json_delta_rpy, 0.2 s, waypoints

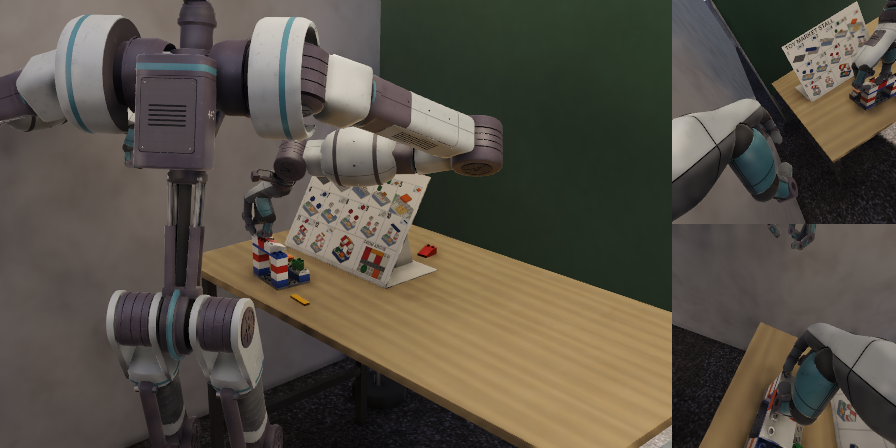R 422 -19 110, -9 7 -99, 75 66 -2, 8, tips 25 37 133, 27 77 136, 9 56 78. L 560 315 241, -11 -6 -99, -68 73 3, 23, tips 24 -28 133, 25 -88 135, 8 -55 93. Base. Camera -1552 -538 826, 94 15 -32, 16 -99 0

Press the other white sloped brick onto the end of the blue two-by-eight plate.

{"right": {"position": {"x": 0.1, "y": -1.2, "z": 0.0}, "rotation": {"roll": -0.1, "pitch": 0.0, "yaw": 0.0}, "grip": 0.04, "thumb": {"thumb_x": 0.1, "thumb_y": 1.0, "thumb_z": -0.5}, "index": {"index_x": 0.0, "index_y": -0.5, "index_z": -0.5}, "middle": {"middle_x": 0.0, "middle_y": -0.4, "middle_z": 0.7}}, "left": {"position": {"x": 0.5, "y": -0.1, "z": -0.2}, "thumb": {"thumb_x": 0.0, "thumb_y": 0.0, "thumb_z": -0.1}, "index": {"index_x": -0.1, "index_y": 0.0, "index_z": -0.1}, "middle": {"middle_x": 0.0, "middle_y": 0.2, "middle_z": -0.4}}, "base": {"forward": 0.2, "left": -0.1, "turn_left": 0.0}}
